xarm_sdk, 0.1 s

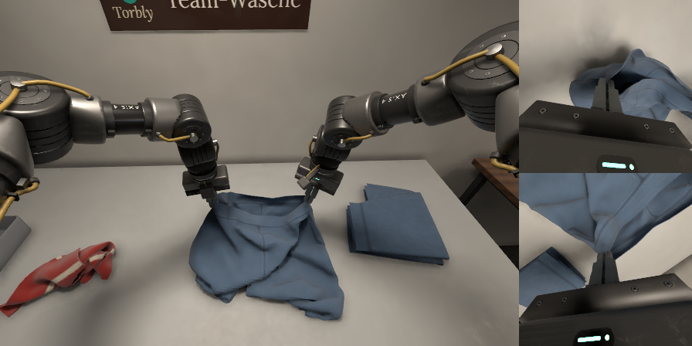R 619 -144 170, 9 11 -99, 47 87 14, 2. L 602 131 170, 10 -4 -99, 18 -98 6, 2. Base. Head 0 42. Camera 134 1 705, 74 0 -67, 0 -100 0
right.set_servo_cartesian([619.2, -143.5, 170.2, 172.0, 1.3, 151.4])
right.set_gripper_position(15)
left.set_servo_cartesian([602.0, 131.4, 170.4, 176.5, -5.2, 10.5])
left.set_gripper_position(16)
base.move(0.0, 0.0, 0.0)
head.move(0.0, 42.1)

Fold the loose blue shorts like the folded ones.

right.set_servo_cartesian([607.9, -146.3, 212.3, 171.4, 2.6, 152.5])
right.set_gripper_position(0)
left.set_servo_cartesian([597.8, 141.4, 212.9, 175.7, -6.7, 8.0])
left.set_gripper_position(10)
